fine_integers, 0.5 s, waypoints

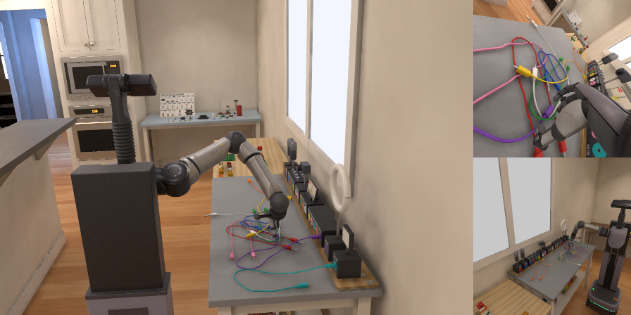R 145 -516 845, 1 0 -100, 100 0 1, 34, tips 13 7 95, 13 71 96, 5 36 62, -8 34 55. Base. Camera -1206 -336 1582, 96 -3 -29, -5 -100 -4
14501,-51636,84503,22166,22247,98,3393,1297,717,9486,1285,7098,9567,514,3641,6230,-820,3400,5533,0,0,0

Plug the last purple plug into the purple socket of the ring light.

14431,-51914,83527,21989,22420,-11,901,1461,2458,9104,1479,5685,9175,512,3639,6219,-818,3401,5523,-1,6,0
